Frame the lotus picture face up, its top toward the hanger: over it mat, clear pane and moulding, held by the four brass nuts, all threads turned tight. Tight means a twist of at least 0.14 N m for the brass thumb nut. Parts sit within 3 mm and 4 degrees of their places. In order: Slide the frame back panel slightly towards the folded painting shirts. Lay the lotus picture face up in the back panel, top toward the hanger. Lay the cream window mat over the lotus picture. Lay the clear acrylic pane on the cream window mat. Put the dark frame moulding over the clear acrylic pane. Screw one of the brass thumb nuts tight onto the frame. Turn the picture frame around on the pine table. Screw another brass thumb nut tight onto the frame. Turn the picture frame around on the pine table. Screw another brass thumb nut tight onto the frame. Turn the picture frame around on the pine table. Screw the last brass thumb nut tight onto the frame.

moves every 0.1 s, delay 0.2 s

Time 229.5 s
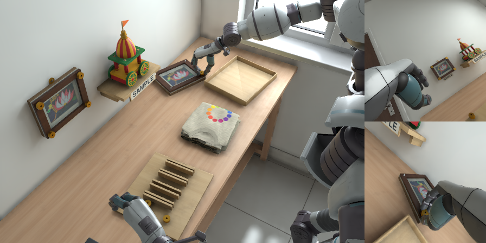C545 R522767608494600502404494527013t518540652i533573654m508575655e652666583 L459718381445564553547577456024t521465653i530420655m506420655e567664258

R500501500501515500500t509524492i498491497m500487494
R500500500501512500500
hold
R499500500500501500500t508523492
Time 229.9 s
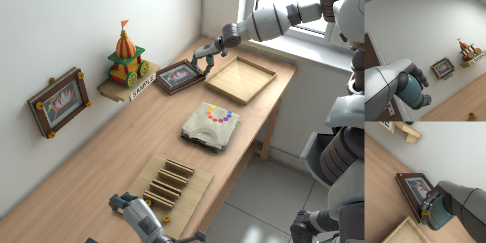C545 R522767608495600502407495538013t518540652i534572654m508575655e653667583 L459718381445564553547577456024t521465653i530420655m506420655e567664258

hold
R500500500500502500500
R500500499500510500500
R499500500500516500500
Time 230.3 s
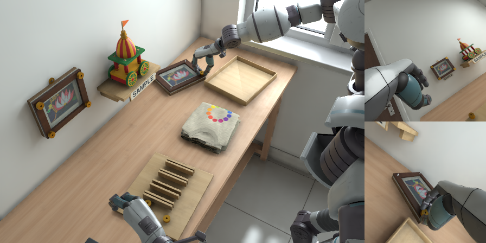C545 R522767608495600503409495541013t520540653i534573654m509575655e653668583 L459718381445564553547576456024t521465653i530420655m506420655e567664258

R499500500500512500500
hold
hold
R500500500500502500500
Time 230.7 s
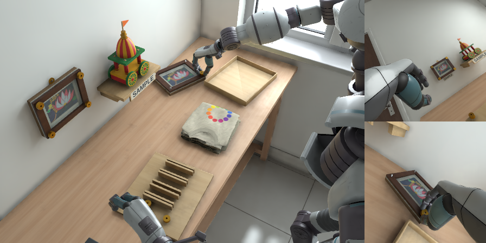C545 R522767608496600503416495555013t520540653i534573654m509575655e653670582 L459718381445564553547577456024t521465653i530420655m506420655e567664258

R500500500501509500500
R499500500501516500500t509523493m499488495
R499500500500513500500
hold
